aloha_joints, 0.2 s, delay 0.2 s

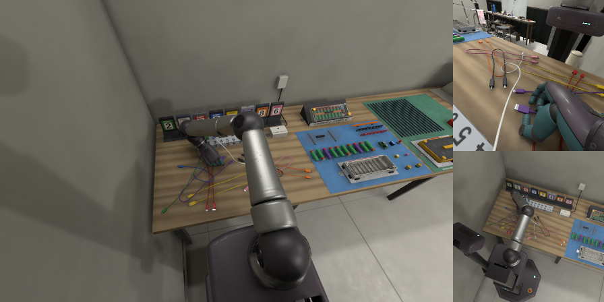R joints 2 81 45 59 123 -104 38, 544 61 -3, 12 -45 -88, -97 -26 0, 13, tips 18 27 106, 18 67 108, 7 43 74, -10 40 66, -21 40 59. Torso joints 684. Base. Camera 17 140 763, 60 -12 -79, -19 -98 0
[0.027, 1.411, 0.780, 1.028, 2.146, -1.809, 0.666, 0.13, 0.018, 0.027, 0.106, 0.018, 0.067, 0.108, 0.007, 0.043, 0.074, -0.010, 0.040, 0.066, -0.021, 0.040, 0.059, 0.684, 0.000, 0.000, 0.000]

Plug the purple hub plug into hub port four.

[0.025, 1.417, 0.778, 1.021, 2.145, -1.808, 0.663, 0.05, 0.018, 0.032, 0.106, 0.019, 0.058, 0.108, 0.007, 0.043, 0.074, -0.010, 0.040, 0.066, -0.021, 0.040, 0.058, 0.684, 0.000, 0.000, 0.000]
